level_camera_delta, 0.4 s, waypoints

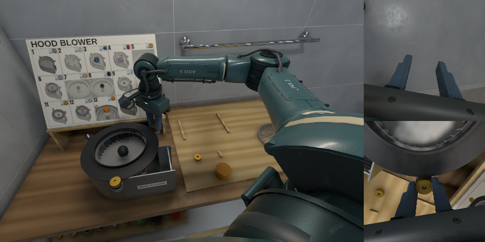R -94 380 430, -1 100 0, -79 -1 61, 25. L -179 918 -458, 34 90 -27, 2 -29 -96, 41. Base. Head -40 40. Camera 1314, 0 64 77, 100 0 0

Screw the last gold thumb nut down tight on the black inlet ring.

R502495499500498500510 B500500500
